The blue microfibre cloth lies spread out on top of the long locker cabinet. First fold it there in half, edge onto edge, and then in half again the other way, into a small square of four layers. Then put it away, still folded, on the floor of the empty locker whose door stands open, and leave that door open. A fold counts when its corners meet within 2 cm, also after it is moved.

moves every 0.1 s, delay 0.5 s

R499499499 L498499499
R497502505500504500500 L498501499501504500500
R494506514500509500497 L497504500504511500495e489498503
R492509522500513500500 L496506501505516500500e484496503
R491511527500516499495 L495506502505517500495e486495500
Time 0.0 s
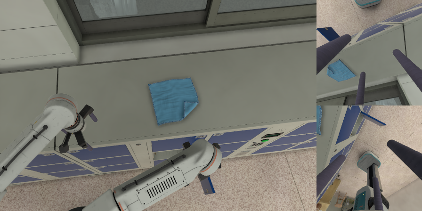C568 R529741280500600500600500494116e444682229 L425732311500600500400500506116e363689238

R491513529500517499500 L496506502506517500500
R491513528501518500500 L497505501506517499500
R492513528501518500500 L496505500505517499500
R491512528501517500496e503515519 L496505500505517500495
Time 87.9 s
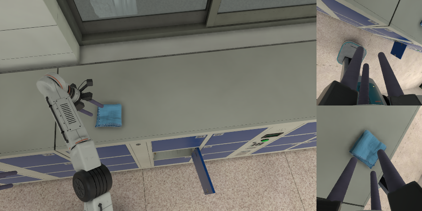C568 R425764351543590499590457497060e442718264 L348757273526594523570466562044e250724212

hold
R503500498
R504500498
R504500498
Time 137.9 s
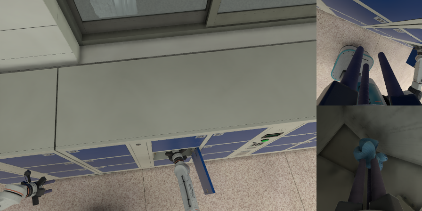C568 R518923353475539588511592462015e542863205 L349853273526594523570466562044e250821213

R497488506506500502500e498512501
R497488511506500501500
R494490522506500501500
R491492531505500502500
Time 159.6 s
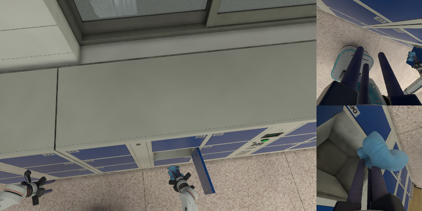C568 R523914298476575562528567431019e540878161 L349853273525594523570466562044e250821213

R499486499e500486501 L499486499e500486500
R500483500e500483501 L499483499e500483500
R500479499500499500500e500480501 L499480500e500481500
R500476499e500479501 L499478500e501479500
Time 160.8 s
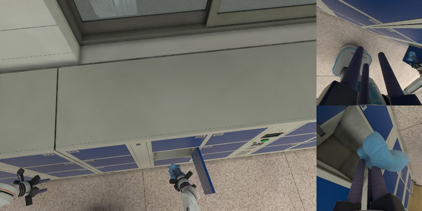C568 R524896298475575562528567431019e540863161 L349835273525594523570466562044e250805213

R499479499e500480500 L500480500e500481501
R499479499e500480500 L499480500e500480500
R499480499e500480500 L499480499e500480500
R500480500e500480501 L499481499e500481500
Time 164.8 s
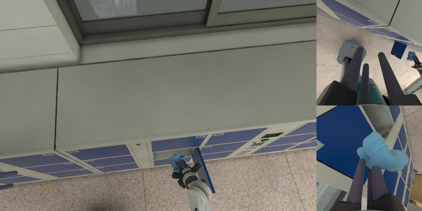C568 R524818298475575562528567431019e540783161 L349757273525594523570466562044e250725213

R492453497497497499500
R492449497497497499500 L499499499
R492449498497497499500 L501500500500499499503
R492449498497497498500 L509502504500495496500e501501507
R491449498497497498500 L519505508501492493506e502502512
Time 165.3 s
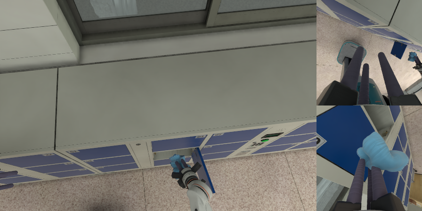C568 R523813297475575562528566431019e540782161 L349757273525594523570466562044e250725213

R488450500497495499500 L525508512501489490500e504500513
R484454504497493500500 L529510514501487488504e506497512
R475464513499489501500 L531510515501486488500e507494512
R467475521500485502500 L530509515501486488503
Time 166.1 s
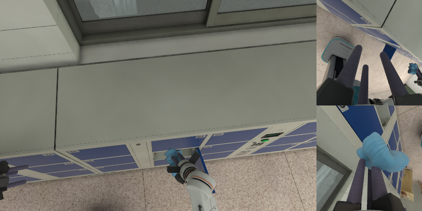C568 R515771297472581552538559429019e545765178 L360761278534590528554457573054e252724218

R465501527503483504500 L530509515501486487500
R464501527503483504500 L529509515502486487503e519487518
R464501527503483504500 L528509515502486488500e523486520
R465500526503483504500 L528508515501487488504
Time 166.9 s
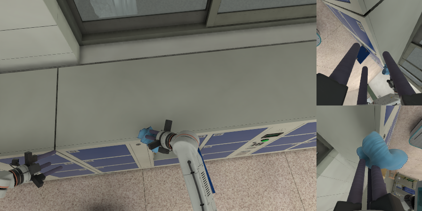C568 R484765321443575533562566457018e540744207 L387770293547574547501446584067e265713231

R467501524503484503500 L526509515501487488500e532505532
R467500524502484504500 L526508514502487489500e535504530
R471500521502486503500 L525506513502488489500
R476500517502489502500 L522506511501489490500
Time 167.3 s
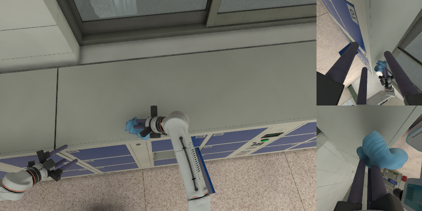C568 R470766333432571520566571475017e532739225 L400774300548566557475448581074e277705239

R484498510502492502500 L515504507501492493500
R492498502 L506501502501497496503
hold
L498498498500500500500
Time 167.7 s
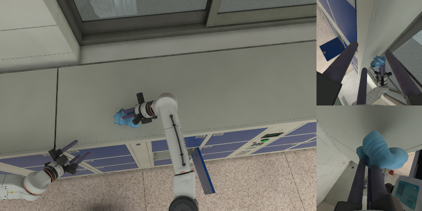C568 R456766344425566504566575494017e517739245 L412778307546557568451453574078e291707252

R499499499
hold
hold
hold
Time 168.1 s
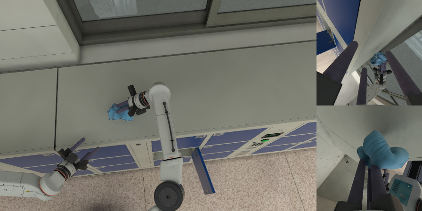C568 R449767350423564496564577503017e507740254 L419781311544552573439458567078e301709259

L499499498
hold
hold
hold
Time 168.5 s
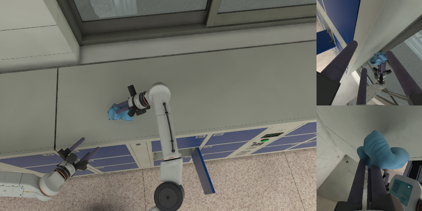C568 R449767350423564497564577503017e507740254 L419780310544552573439458567081e301708259

R498499497
hold
hold
hold
hold
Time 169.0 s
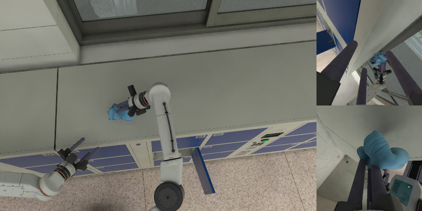C568 R449767350423564497564577503017e507740254 L419781310544552573439458567081e301708259

hold
R497500498500500499500
R488503498500500496500e495502503
R478507497501499493500
R468510497501499490500
R467512497501500489500
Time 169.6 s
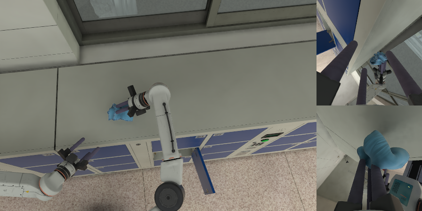C568 R449767349423564497564577503017e508740254 L419781310544552573439458567081e301708259

R479517498501500491500
R495521499500500493500
R509519499500500497500
R516514499
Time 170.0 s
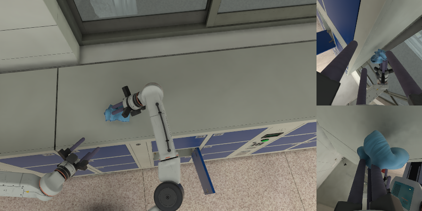C568 R443770349428570497570572503017e507739255 L419781310544552573439458567081e301708259

R519510499500500502500
R519506499500500503500e506513500
R519504499500499503500
R516504500500500503510
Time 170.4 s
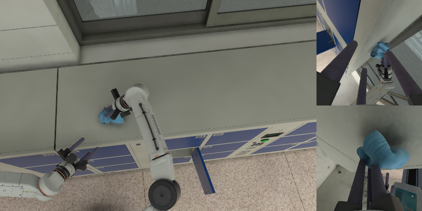C568 R436778349438578497578562503017e503736256 L419781310544552573439458567081e301708259

R507501500500500502509
R499498498500500500523
R496497498
R496497499500500500528
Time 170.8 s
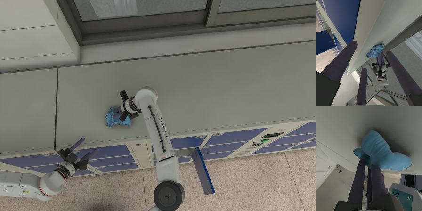C568 R444782349435576497576565503017e507740255 L419781310544552573439458567081e301708259

R497497499
R497497498500499500512
R497496498
R498495499
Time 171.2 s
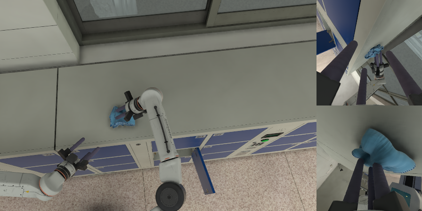C568 R447783349433575497574567503027e508742254 L419781310544552573439458567081e301708259

R500490499500500501500
R502483499500500503500
R502476499500500504500
R500473499500500505500
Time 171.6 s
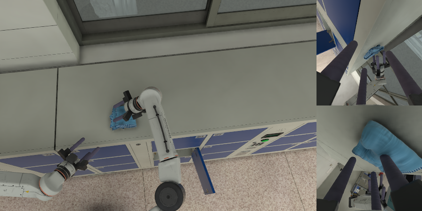C568 R446782349433574497574567504066e508742254 L419781310544552573439458567081e301708259

R498475498500500505500
R497479498500500504500
R497487499500500503500
hold
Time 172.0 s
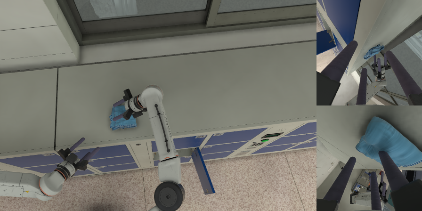C568 R447776349431572497572569503066e507740254 L419781310544552573439458567081e301708259

hold
hold
R497501500500500493500e490497506
R495503501500501485500
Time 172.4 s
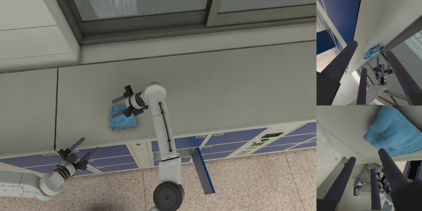C568 R447767349426568497567574503066e507738254 L419781310544552573439458567081e301708259

R494502502501501482500
R494502502501500482497
R496503502501500482500
R496503503501501482500
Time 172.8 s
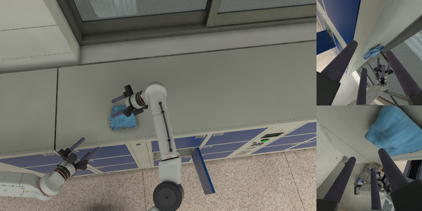C568 R447767349427568497568573503066e506738254 L419781310544552573439458567081e301708259

R496501503500501482500e472489510
R496501502500500481500e471491510
R496501502501500481500
R496501502501501482497
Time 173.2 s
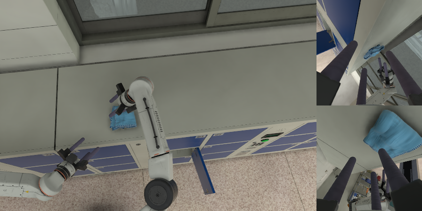C568 R445768351447585497585553503066e500731257 L419781310544552573439458567081e301708259

R496501502501500482500
R497500503501500482500
R497500503501501482500
R496500502501500482500
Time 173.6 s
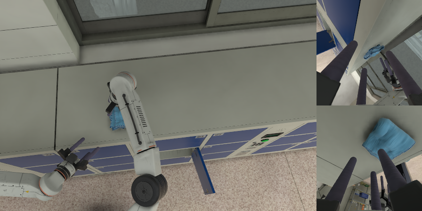C568 R443770353472596498596528503063e489725260 L419781310544552573439458567081e301708259

R496500502501500482500
R497499502501500482497e465507510
R497499502501500482500
R497501502500501482500
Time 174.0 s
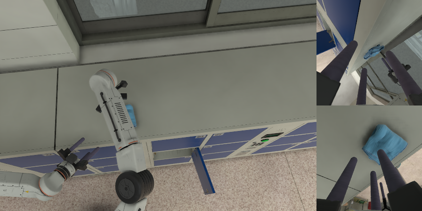C568 R442770355499600499600501502060e477720262 L419781310544552573439458567081e301708259

R498501501500501482500
R498503501501500482500 L500499499
R499506500501500482500
R500508500501500482500
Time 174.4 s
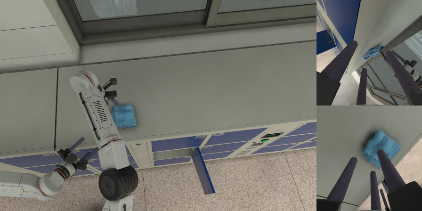C568 R440770356526596500596474502058e463720265 L419781310544552573439458567081e301708259

R501510500501500482500
R501513499500500483500
R502514498500500483500
R503513498500499483500
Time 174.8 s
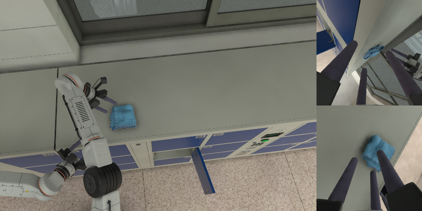C568 R439772358551586500586449501057e448723267 L419781310544552573438458567081e301708259

R507510498501499488500
R512508498500500494500e504511504
R515503498
R513501498
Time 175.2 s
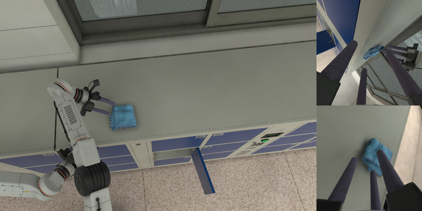C568 R439777358572569500569428500057e437729269 L418781310544552573438458567081e301708259

R511499498
R511498498500500499500
R508492498501500496500
R506486497501500493500
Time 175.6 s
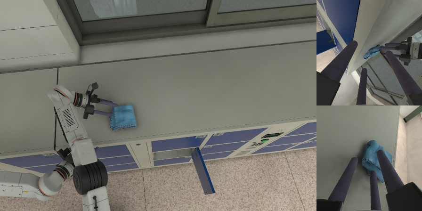C568 R443782358582557500557418501057e434734270 L418780310544552573439458567081e301708259

R504483496500500491500
R504482496500500490500
R505483495500500491500
R506485493500500493500
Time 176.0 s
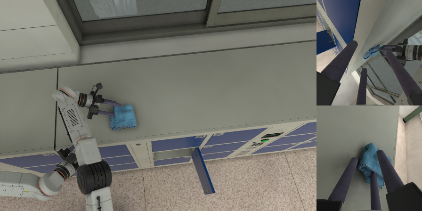C568 R447781358583556500556417501057e438732270 L419781310544552573439458567081e301708259

R508488490500500495500
R510491488500500497500e510490498
R511493488
R510494490500500499500
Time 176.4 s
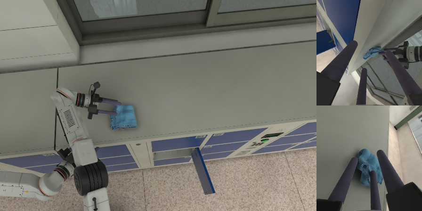C568 R449774357590544501544410500057e436731269 L418781310544552573439458567081e301708259

R505496494
R501498497
hold
hold
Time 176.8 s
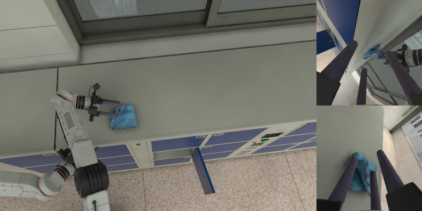C568 R453770353592538501538408501057e438725267 L418780310544552573439458567081e301708259

hold
hold
R502499498
hold
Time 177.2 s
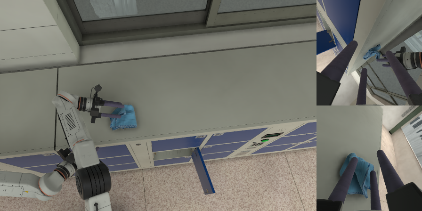C568 R454769351593537501537407501057e440721266 L419781310544552573439458567081e301708259

R502499499
hold
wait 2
R492502502500500503500
R483504507500500506503
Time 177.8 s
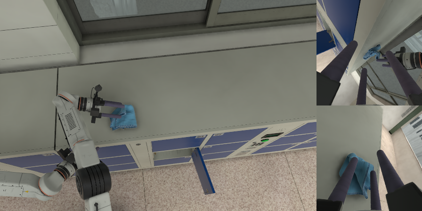C568 R455769351593537501537407501057e441721266 L419781310544552573439458567081e301708259

R478505510501499508500
R479505510501498510504
R486503507502494511500e508501501
R494502503504491512500
R500500500505489513500
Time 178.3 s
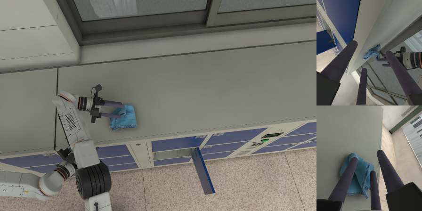C568 R454769352592539501539408501057e440722266 L419781310544552573439458567081e301708259

R501499499506488513500
R501500499506488512500
R500500500505488512503
R500500500505488512500e542493492
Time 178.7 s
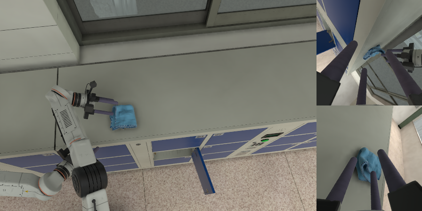C568 R445772357585552505552414502061e438726267 L418781311544552573438458567081e301708259

R500499499505489512500
R500499498505489512500
R500498498505488512500
R499498498505488512500e542507490
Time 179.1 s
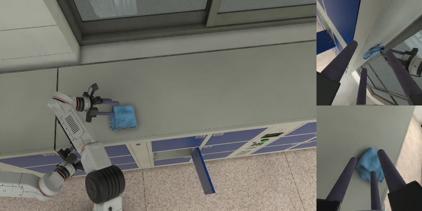C568 R445772357572565524566425505061e455714262 L419780310544552573439458567081e301708259

R499498499505489511500
R500499499505489511500
R499499498506488512500
R499498498506488512500
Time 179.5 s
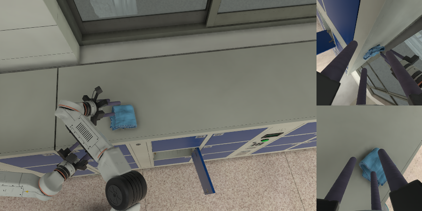C568 R444772358554574541577437513064e473710257 L419781310544552573439458567081e301708259

R499497498505488512503e535521489
R498497498505489511500
R498497498505490510500
R499498498503494506500
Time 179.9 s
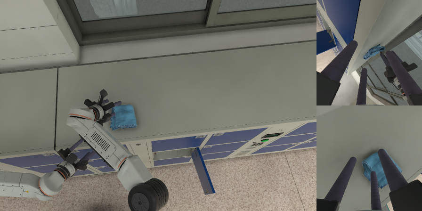C568 R444772357532577555583450522064e491713251 L419781310544552573439458567081e301708259

hold
R498499499
hold
hold
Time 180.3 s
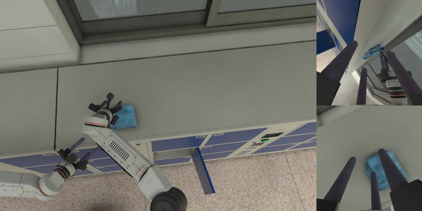C568 R443771357507576565586462534067e507720245 L419781310544552573439458567081e301708259

hold
hold
hold
R498499499
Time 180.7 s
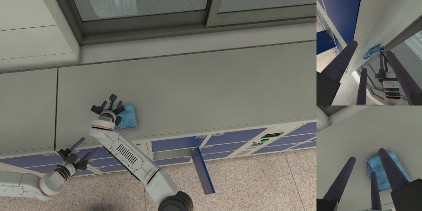C568 R443771357500574567586466538067e511723243 L419781310544552573439458567081e301708259

hold
hold
hold
R501505500500500496514
R504512500500501492517
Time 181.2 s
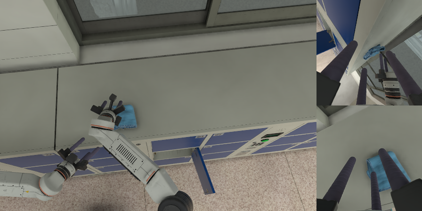C568 R443771357500574567586466538067e511723243 L419781310544552573439458567081e301708259

R503515500500501493500e494503508
R501514499500501496500e497506507
R500513499
R500510499500500499488
R501505498
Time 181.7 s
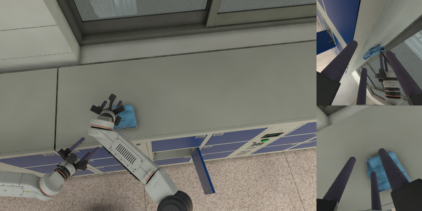C568 R443772357502574567585464538069e511723243 L419781310544552573439458567081e301708259

R502501497500500500476
R504500497
R505500497500500502490
R505499496500500504490
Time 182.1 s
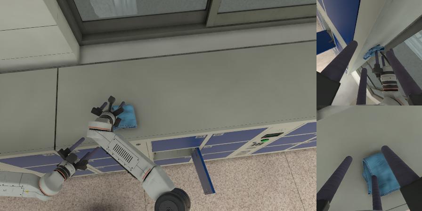C568 R444779357508574567583458537084e509724245 L419781310544552573439458567081e301708259

R506499496501500506490
R506499496501500507490
R506499497500500507490
R505499497500500506490
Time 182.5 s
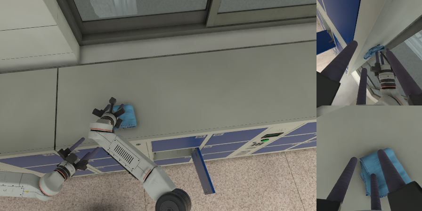C568 R446780357508574567583458537060e510724245 L419781310544552573439458567081e301708259

R504500496500500504490
R505500496500500502490
R504500496500500501490
R504500497500500499490
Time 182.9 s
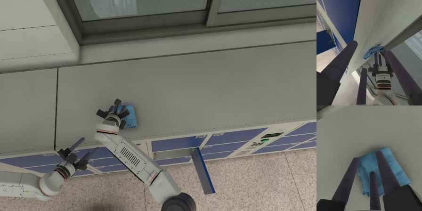C568 R448781355502574567586465536046e515727241 L419781310544552573439458567081e301708259

R504499498500500498490
R502498498500500497490
R500497498500500496490e496500504
R499496499500500497490
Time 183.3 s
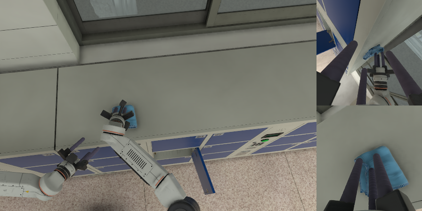C568 R451781354497574567588471536030e519729239 L419781310544552573439458567081e301708259

R500495499500500500495
R502490499500500506495
R504486498500500512495
R505483498500500515495
